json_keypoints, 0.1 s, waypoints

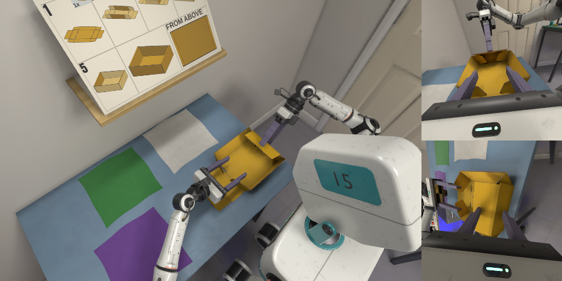R 392 -263 72, 5 63 -77, -7 -77 -64, 64. L 408 -77 77, -9 -96 -26, -100 9 -1, 83. Base. Camera 183 332 969, 36 -41 -84, -73 -69 2
{"right": {"points": [385.4, -338.6, 165.0, 394.7, -230.4, 98.9, 388.8, -295.0, 45.6]}, "left": {"points": [418.6, 38.3, 108.6, 357.2, -72.5, 77.0, 459.5, -81.7, 77.6]}, "base": [0.0, 0.0, 0.000]}

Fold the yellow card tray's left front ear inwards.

{"right": {"points": [383.5, -347.9, 157.4, 393.2, -235.4, 99.1, 387.6, -295.9, 41.5]}, "left": {"points": [417.6, 34.9, 105.6, 358.8, -76.0, 74.3, 455.2, -84.8, 73.7]}, "base": [-0.6, 0.0, 0.000]}
